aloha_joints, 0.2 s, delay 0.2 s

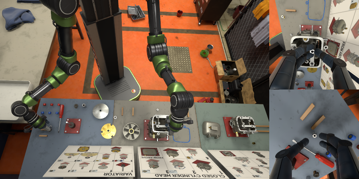R joints 67 11 82 40 -90 95, 324 -618 50, 0 0 -100, -94 -33 0, 25, tips 0 -22 145, 12 20 147, -12 20 147. L joints -16 39 74 11 -74 164, 712 14 253, 0 1 -100, 84 -54 -1, 0, tips 0 8 145, 12 -8 146, -12 -7 146. Torso joints 712. Base. Camera 740 -253 1080, -34 23 -91, 48 88 4
[-0.286, 0.673, 1.287, 0.186, -1.289, 2.868, 0.00, 0.000, 0.008, 0.145, 0.012, -0.008, 0.146, -0.012, -0.007, 0.146, 1.177, 0.196, 1.430, 0.700, -1.575, 1.652, 0.20, 0.000, -0.022, 0.145, 0.012, 0.020, 0.147, -0.012, 0.020, 0.147, 0.712, 0.000, 0.000, 0.000]

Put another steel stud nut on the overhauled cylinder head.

[-0.284, 0.675, 1.290, 0.187, -1.295, 2.867, 0.00, 0.000, 0.002, 0.143, 0.012, -0.003, 0.145, -0.012, -0.002, 0.145, 1.177, 0.195, 1.433, 0.700, -1.576, 1.652, 0.21, 0.000, -0.022, 0.146, 0.012, 0.021, 0.147, -0.012, 0.021, 0.147, 0.712, 0.000, 0.000, 0.001]
